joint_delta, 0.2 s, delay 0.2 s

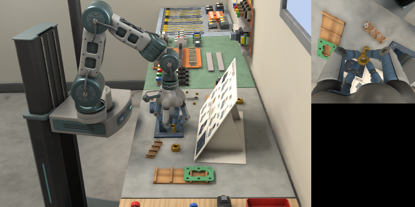R joints 71 -85 6 126 1 47 -68, 406 -84 925, 1 -1 -100, 14 99 -1, 29, tips 0 -24 156, 25 0 156, 0 24 156, -25 0 156. Torso joints 584. Base. Camera 767 -1436 1713, -27 86 -44, 96 27 -5

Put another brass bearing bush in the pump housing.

R412416394472497640562485t500507498i487500495m500489495r512500495 B500500500
